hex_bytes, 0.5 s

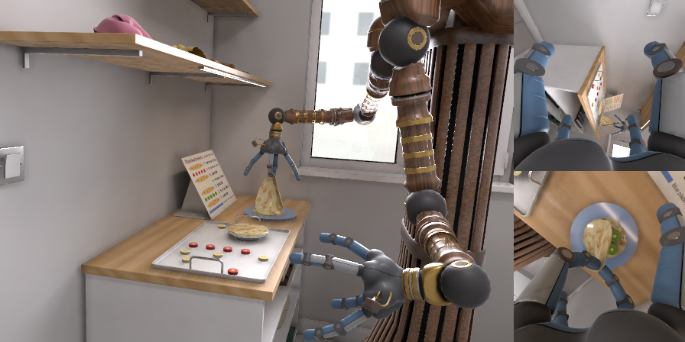R 87 326 1936, -4 99 -14, 26 15 96, 0, tips 0 -10 165, 126 0 171, 0 9 166, -126 0 172. L 152 368 844, -83 25 49, -51 -68 -53, 195, tips 0 110 179, 110 0 179, 0 -110 179, -110 0 179. Base. Camera 512, 1 16 99, 100 -5 0

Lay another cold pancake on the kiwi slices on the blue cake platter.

832961A76800800800FF4800800800800800800800800800800800800800800800800800800000800800800800800800800800800800800800800800800
